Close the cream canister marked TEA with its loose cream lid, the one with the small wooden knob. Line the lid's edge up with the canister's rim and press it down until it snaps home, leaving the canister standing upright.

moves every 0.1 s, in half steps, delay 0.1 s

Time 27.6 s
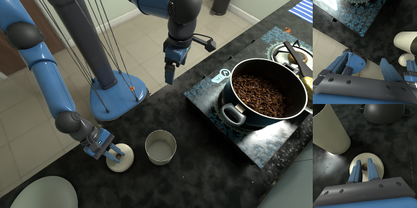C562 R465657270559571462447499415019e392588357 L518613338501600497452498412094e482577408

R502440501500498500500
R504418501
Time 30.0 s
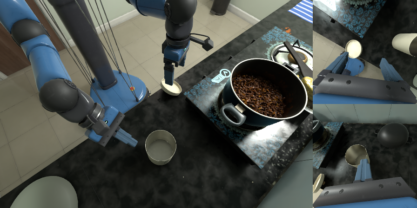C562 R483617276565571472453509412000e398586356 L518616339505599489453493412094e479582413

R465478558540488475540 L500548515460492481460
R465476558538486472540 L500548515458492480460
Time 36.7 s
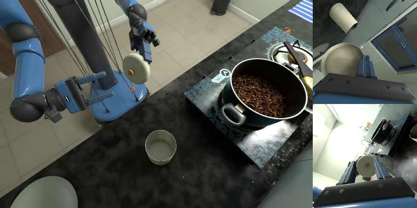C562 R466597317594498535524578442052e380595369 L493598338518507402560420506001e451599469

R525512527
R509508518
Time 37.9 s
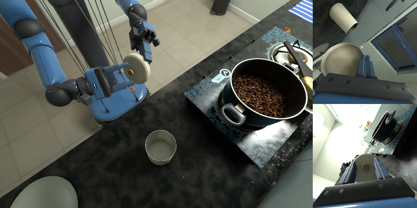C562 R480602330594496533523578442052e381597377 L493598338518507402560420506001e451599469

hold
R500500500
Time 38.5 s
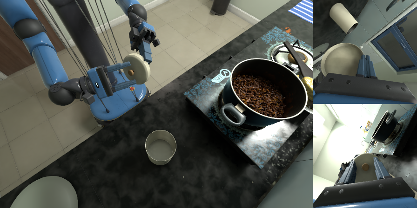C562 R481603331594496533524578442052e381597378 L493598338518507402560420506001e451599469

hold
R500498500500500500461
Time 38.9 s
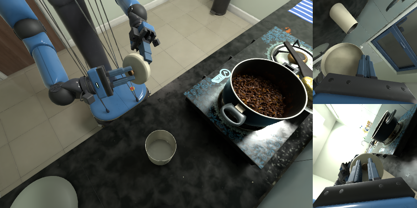C562 R481603331594496533524578442020e381597378 L493598338518507402560420506001e451599469

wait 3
L500500500500500500525
hold
hold
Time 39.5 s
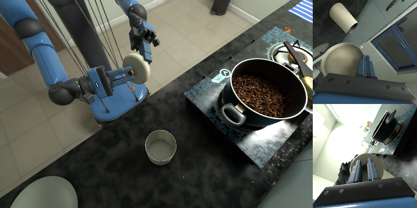C562 R481603331594496533523578442019e381597378 L493598338518506402560420506001e451599469

hold
hold
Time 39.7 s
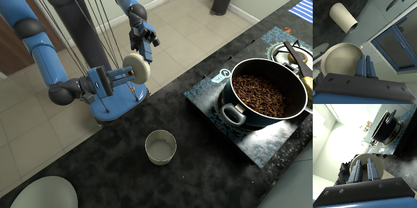C562 R481603331594496533523578442019e381597378 L493598338518506402560420506004e451599469

hold
hold
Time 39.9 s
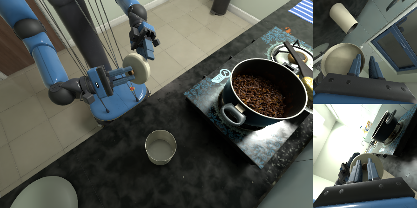C562 R481603331594496533524578442019e381597378 L493598338518507402560420506026e451599469

hold
L507504511
L520514529
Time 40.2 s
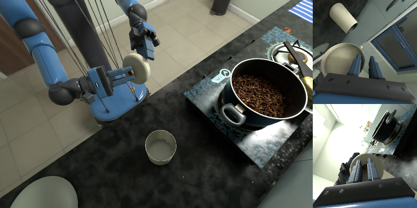C562 R481603331594496533524578442019e381597378 L493598338518506402560420506026e451599469

L538518544500496500500
L559516552500490500500
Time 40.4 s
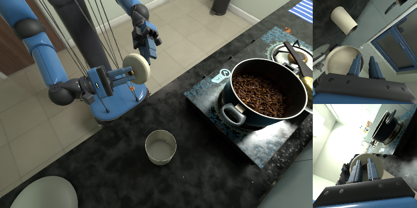C562 R481603331594496533524578442019e381597378 L496600342519507402560420506026e450599471

L575510555500484500500
L582504551500478500500
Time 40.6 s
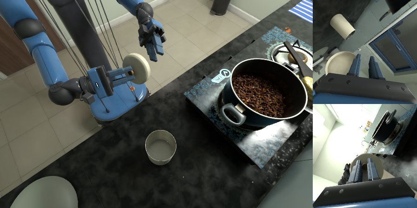C562 R481603331594496533524578442019e381597378 L503602348523507403560420509026e448599473

L585502548500476500500
L587500549500476500500
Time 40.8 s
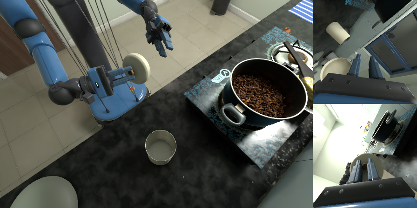C562 R481603331594496533524578442019e381597378 L512602354531507405559420514026e446599473

L587498549500476500500
L582498547500476500500
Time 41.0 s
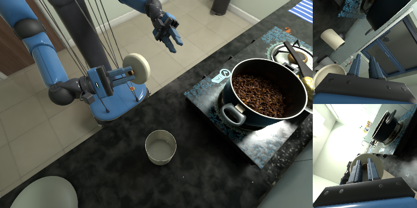C562 R481603331594496533524578442019e381597378 L522602360539507408558420519026e444599473

L569500541500480500500
L553500530500484500500
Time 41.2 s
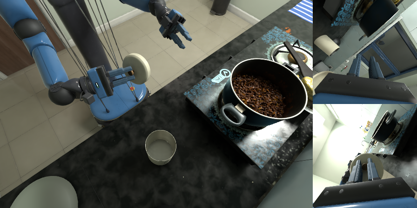C562 R481603331594496533524578442019e381597378 L530602365547507412556420523026e444599471

L534500519500490500500
L514500509
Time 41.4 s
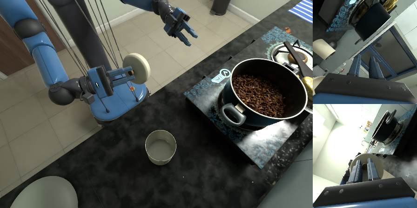C562 R481603331594496533524578442019e381597378 L535602368551507414555420526026e444599470

hold
hold
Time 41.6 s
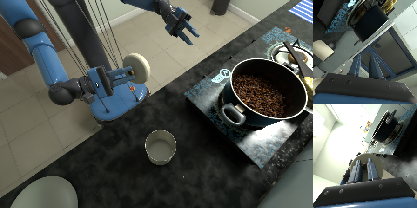C562 R481603331594496533524578442019e381597378 L536602369551507414554420526026e444599470

R499504485491500510500
R496508465479502521500
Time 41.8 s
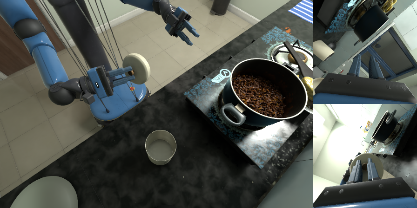C562 R481603331594497533523578442019e381597378 L536602369552507415554420527026e444599470

R495512450469502530500
R495514442464504535500
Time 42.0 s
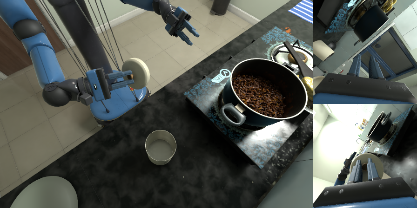C562 R480604326594509532515573434019e382597376 L536602369552507415554420527026e444599470

R494514435463506537500
R492514434463510537500
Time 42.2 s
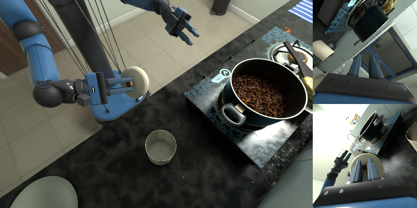C562 R480606319593526528505564423019e384596372 L536602369552507415554420527026e444599470

R492512434461512536500
R490512432459514535500
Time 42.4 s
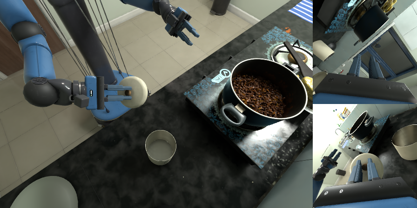C562 R479608312589542519494552415019e385594369 L536602368552507415554420527026e444599470

R490510432460516533500
R490508432462518532500
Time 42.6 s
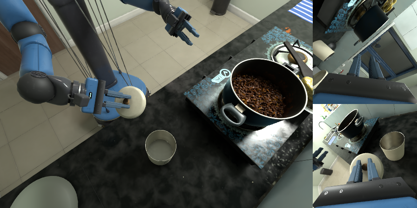C562 R478609304583555507483537408019e387593367 L536602369552507415554420527026e444599470

R491510430462520532500
R500512429463520530500
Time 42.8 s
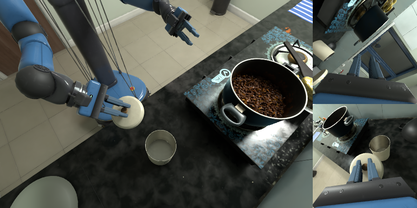C562 R477610297576564493474521406019e389593365 L536602369552507415554420527026e444599470

R530520440472514521500
R559528454486506510500
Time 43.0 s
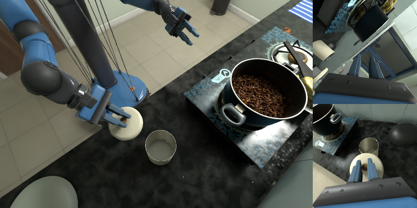C562 R478612289568570479466505406019e392591364 L536602369552507415554420527026e444599470

R560528469
R546522481
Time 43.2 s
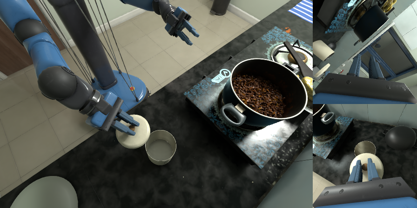C562 R486615284566571475465500406019e396589361 L536602369552507415554420527026e444599470

R523512493500502500500
hold
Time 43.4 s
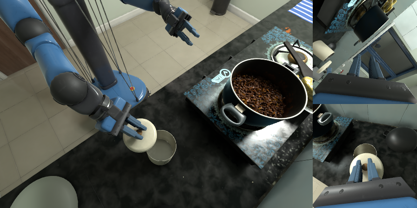C562 R490617282566571475464500407019e400586358 L536602368552507415554420527026e444599470

hold
R499498502
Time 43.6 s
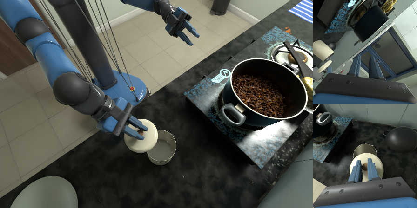C562 R490617282565571475464500407019e400586358 L536602368552507415554420527026e444599470

R504500499
R526502490498498499500
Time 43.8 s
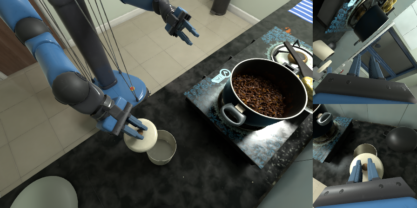C562 R490617283566571475464500407019e400586358 L536602369552507415554420527026e444599470

R548502482
R558504477497500501500
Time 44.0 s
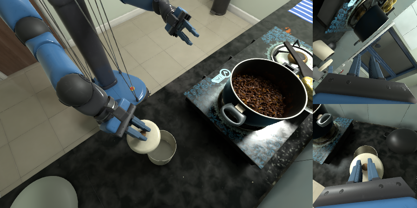C562 R494617281566571475465500406019e402585357 L536602369552507415554420527026e444599470

R560504475
R548508482498500499500
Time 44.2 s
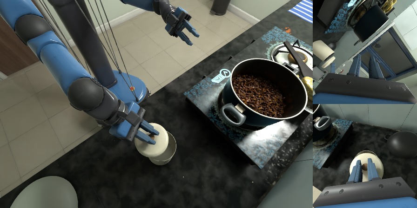C562 R501618278566571474464499407019e407581354 L536602368552507415554420527026e444599470

R529512488
R512516495498500499500
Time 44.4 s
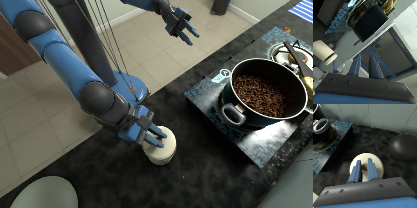C562 R506619277566571474464498407019e411576351 L536602368552507415554420527026e444599470

R503516499
R499518502
